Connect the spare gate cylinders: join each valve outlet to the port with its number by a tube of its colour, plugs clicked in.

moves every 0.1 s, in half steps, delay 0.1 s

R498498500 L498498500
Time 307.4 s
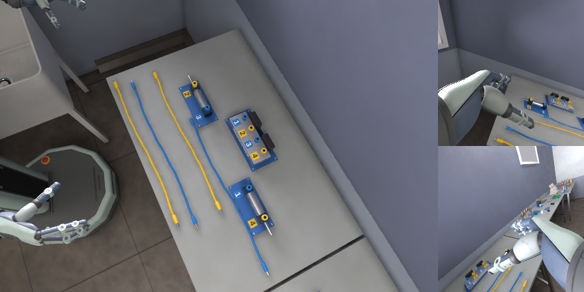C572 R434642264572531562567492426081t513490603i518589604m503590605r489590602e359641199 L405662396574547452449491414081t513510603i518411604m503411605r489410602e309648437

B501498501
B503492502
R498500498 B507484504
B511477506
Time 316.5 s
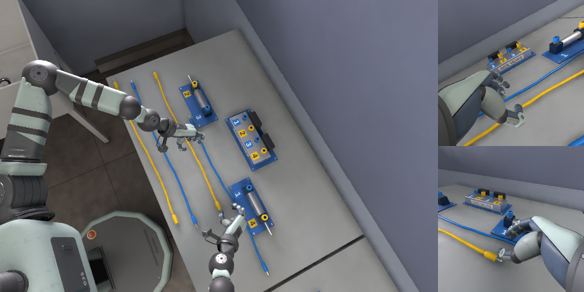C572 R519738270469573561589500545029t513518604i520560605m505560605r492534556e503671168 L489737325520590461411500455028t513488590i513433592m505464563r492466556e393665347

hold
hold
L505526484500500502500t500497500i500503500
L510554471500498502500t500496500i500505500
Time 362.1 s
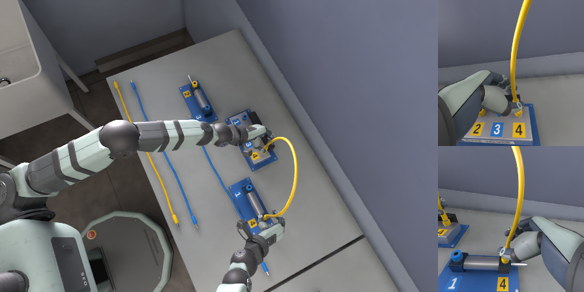C572 R551724265500578562600495507024t513521604i520558605m505558605r492534556e496646186 L552725324552578465436508423025t513479605i520442605m505442606r492466555e450657303

R500496506470488502500 L500496500514520527500
R500498506472488502500 L500496498513518525500
R498498504476490501500 L500496498511516523500
R498498502486494499500
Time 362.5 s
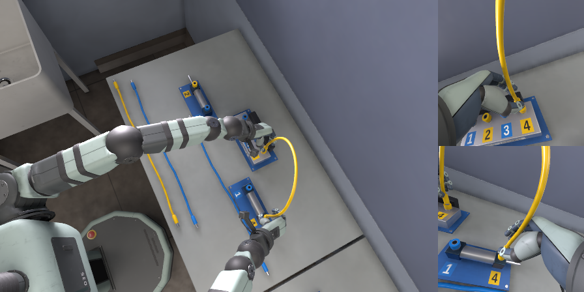C572 R551724265493590544599500516024t513521604i520558605m505558605r492534556e493642193 L552725324530589467425501434025t513479605i520442605m505442606r492466555e452661302

R498498500 L496498498502502504500
hold
R498498498500500500500
hold
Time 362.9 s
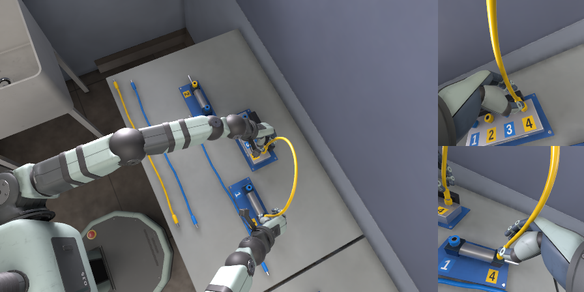C572 R551723265493591540598500518024t513521604i520558605m505558605r492534556e492642195 L552725324526591468423499436025t513479605i520442605m505442606r492466555e453664301

Rm500498500 L496500498t500498500i500502500m500503500
R496500494t500504500i500497500m500495500 L494500498502500498500t500495500i500505500m500506500
R497502490m500495500 L492498498t500495500i500505500
Ri500497500m500495500 L492496498t500495500i500505500m500506499
R498498496t499503500i500496500m500495500 L494498498t500495500i500505500m500506499
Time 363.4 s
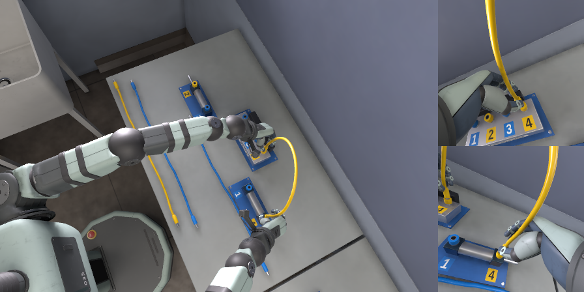C572 R551724264493591540598500518019t513523604i520556605m505554605r492534556e492642195 L552725324526591469423500436017t513476605i520446605m505447606r492466555e453663301

Rt499503500m500495500 Lt500495500i500505500m500506500
Ri500496501m500495500 Lt500495500i500506500m500505500
Rt500503501i500496501m500495500 Lt500495500i500506500m500505500
Rt500503500i500495500m500495500 Lt500495500i500506500m500501500
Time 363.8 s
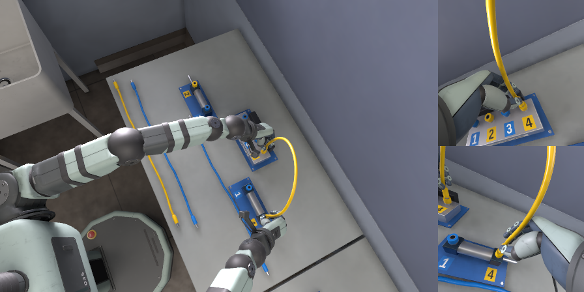C572 R551724264493591540598500518011t512527604i520552605m505548605r492534556e492642194 L552725324526591469423500436006t513471605i520452606m505453606r492466555e453663301

Rt500504500i500493499m500494499 Lt500493499i500506499
Rt500506500i500493500m500499500 Lt500495499i500507498
Rm500499499 Lt500491497i499505498m500506497
Rt500504500i499494499 Lt500490497i498505498m500507497r500500499
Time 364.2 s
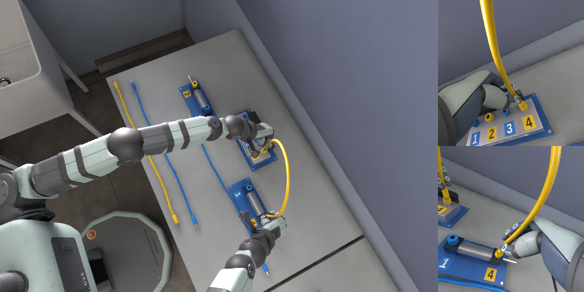C572 R551723264493591540598500517005t512528605i521546606m506546606r492534556e492642194 L552725324526591469423500436002t513469605i521456606m505452607r492466555e453663301

Rt500504499i499496499m499495498 Lr500500498
Rt501512496i498493497m499491496r500500499
Rr500500498 Lr500499498
Rt501510497i498495498m499492497
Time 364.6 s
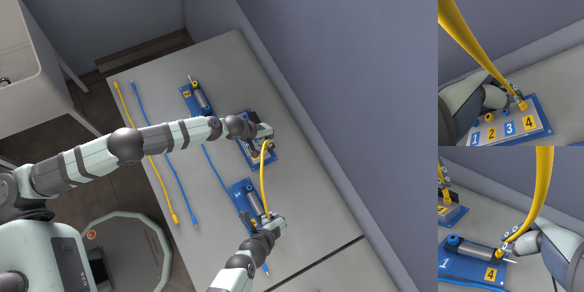C572 R551723264493591540598500518002t513530605i521543606m505547607r492534555e492642194 L552725324526591469423500436001t513468605i521457606m506452606r492466554e453663301

R498502498r500500498 L496502498
R498506496 L496506498
R498510496 L496512498
R496518496m500493497 L496518498
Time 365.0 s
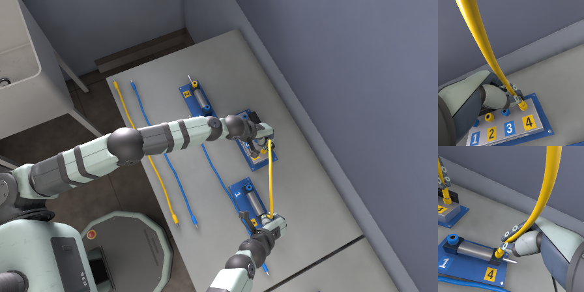C572 R551724264493591540598500518001t512530605i520542606m505546607r492534553e492642194 L552725324527591469423501436001t513468605i521457606m506452606r492465553e453663301

R496524496 L496526498
R496530496 L496532498
R496534498 L496538498
R494540498496500504500 L496544498
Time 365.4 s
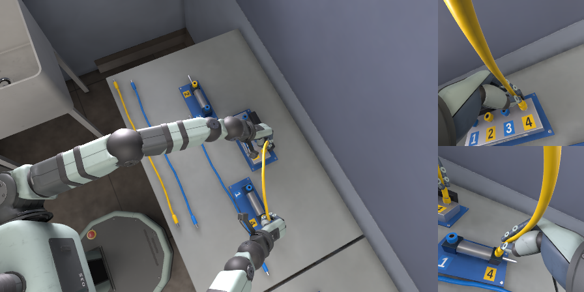C572 R551724263494591541598498517001t513531605i520542605m506547607r492534553e493643194 L552726324528591470423502436001t513468605i520457606m506452606r492465553e453664301

R494540498 L496546498
Rt500511497m499491496r500501499
Rt500512496i498494498m499490496
Rt500513496
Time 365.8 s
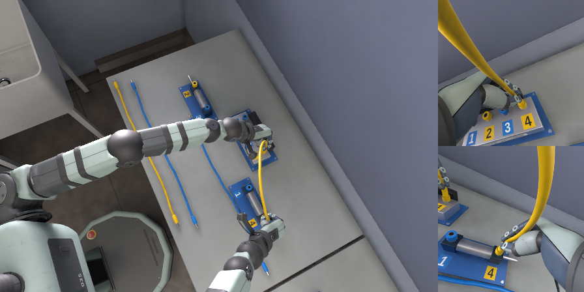C572 R550726263494591541598498517001t514531605i520542605m506548607r492534553e493644195 L551728324529591470423503436001t514467605i521457606m506451607r492465553e453666301

Rt500514495i498493497m499489495r500500499
R496532498t500515495 L496536496
R498536498t500516494i498492497m499488494 L496538496
R498536498t500516494r500500499 L494540494
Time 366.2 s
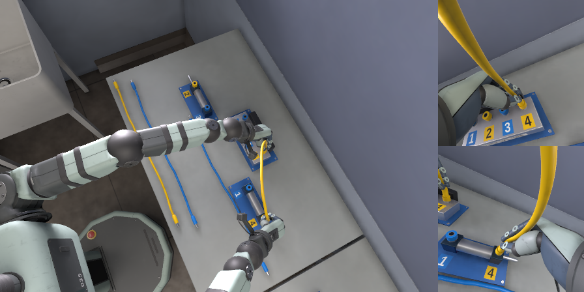C572 R550726263494591541598498517001t514532605i521543606m505548607r492535551e493644195 L551728324529591470423503436001t514467605i521457606m506451607r492465553e453666301

R498536496 Lt499490496i498506498m499509496
Rt500513495i497493497m501489495 L496540494t499489496r500500499
Rt500514495i497492497 Lt499488496m499511496
R498528498t499515495 L498532496t500487495i497508497m499511495
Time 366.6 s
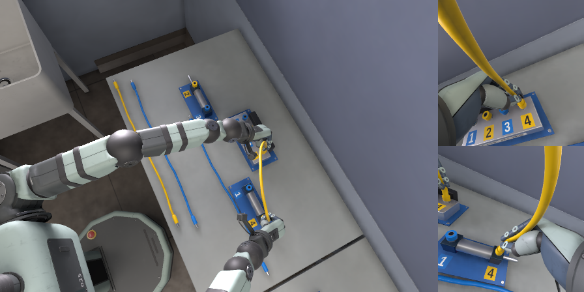C572 R551726263495591541598498517000t515532605i521543606m505547607r492535551e493644195 L551728324529591470424503436001t514467604i521456606m506450607r492465552e453666301

R498512502t499516494i497492497m498488494 L502516498t500486495m499512495r500500499
R500502504t499518493i496491496m498487493 L504506498t500485494
R500498502t500519493m498486493r500501499 L502500498t500489497i498507498m499510496r500500499
R498496500t500520492i496490496 L498498498t500488496
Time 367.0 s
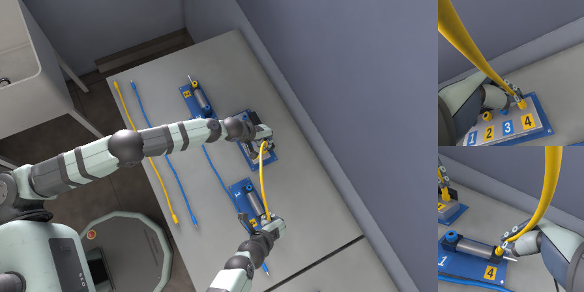C572 R551726263493591540598500517000t514532605i521542606m506547607r492535550e493643195 L552727324527591469423501436000t514467604i520456606m506452607r492465551e453666301

Rt500515495i497492497m498489495 L498498498t500492497i499505498m499507496
R498498500t499509497i498494498m498491496 L498500498t500491497r500500501
Rt499508497m499492496r500499501 Li498505498
Rm499492496r500499502 Lm499507497
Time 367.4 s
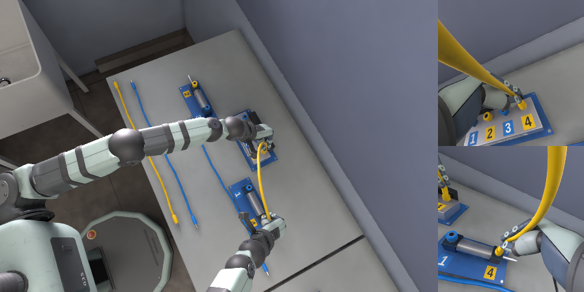C572 R551725263493592540598500518000t514532605i521543606m506547607r492535550e492642195 L552727324526591469423500436001t513469605i521457606m506453606r492465551e453664301

Ri497495498
hold
Rt499508498i498497499m499493497r500500501 Lt500491497i499504498m499505497r500500501
Rt499501499i499503500m500500498r500500502 L496500498t500498499i500497500m500499498r500501502
